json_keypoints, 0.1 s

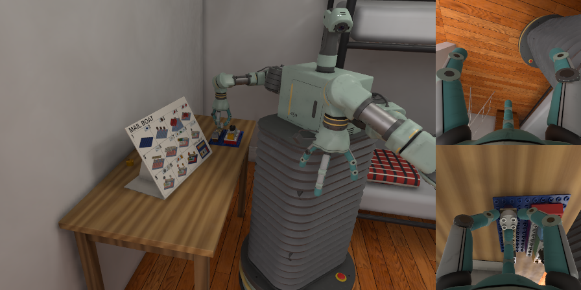R 83 -590 51, -1 0 -100, -24 97 0, 37, tips 0 -26 146, 24 13 146, -22 14 146. L 300 286 258, 0 0 -100, 0 -100 0, 142, tips 0 82 147, 71 -41 147, -71 -41 147. Base. Camera 943 751 714, -48 -76 -44, -85 53 2
{"right": {"points": [83.9, -589.4, 170.7, 90.0, -617.4, 50.7, 76.1, -561.9, 50.7], "thumb": [0.0, -26.4, 146.1], "index": [23.8, 13.0, 145.7], "middle": [-22.4, 13.7, 145.6]}, "left": {"points": [299.5, 285.1, 378.2, 299.5, 204.5, 257.9, 299.6, 366.6, 258.5], "thumb": [0.0, 82.0, 146.6], "index": [71.1, -41.1, 146.5], "middle": [-71.1, -41.0, 146.5]}, "base": [0.0, 0.0, 0.000]}

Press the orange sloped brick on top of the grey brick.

{"right": {"points": [84.4, -589.6, 173.0, 91.0, -620.1, 53.1, 75.8, -559.7, 53.0], "thumb": [0.0, -28.7, 146.1], "index": [25.8, 14.4, 146.8], "middle": [-25.4, 15.1, 146.6]}, "left": {"points": [299.7, 285.0, 378.0, 299.6, 204.4, 257.7, 299.7, 366.5, 258.4]}}
